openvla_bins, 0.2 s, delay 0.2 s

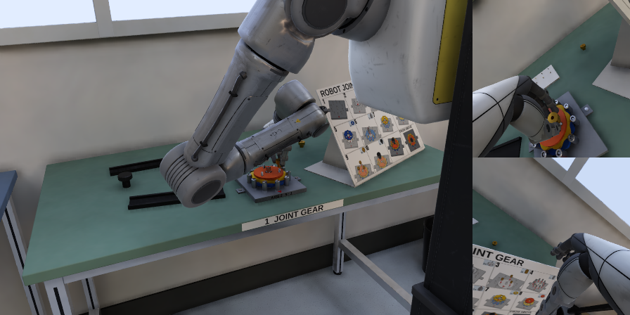R 508 -347 1229, 5 93 37, -35 -33 88, 104, tips 9 -10 133, 25 112 135, 7 113 135, -11 113 131. L 126 6 1123, 4 92 40, 35 36 -87, 16, tips 16 -34 134, 26 -66 135, 6 -66 135, -12 -47 60. Base. Camera 514, -5 -93 -37

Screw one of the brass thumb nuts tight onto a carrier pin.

128 128 128 128 128 128 255 128 128 128 128 128 128 128 128 128 128 128 128 128 130 129 127 129 126 3 127 128 129 128 128 128 128 128 128 128 128 128 128 128 128
